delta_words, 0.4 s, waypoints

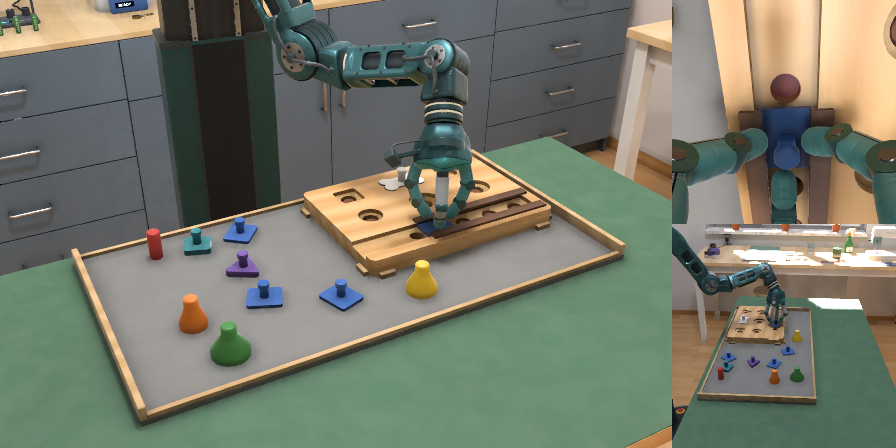R 160 633 1119, 0 100 0, 8 0 100, 28, tips 0 -22 152, 20 12 152, -19 11 152. Base. Camera 699, -1 50 86, 100 2 0

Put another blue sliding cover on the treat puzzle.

R left 11 up 19 near 5 cw 3 open 2t500499500i500501500m500500500 B500500500
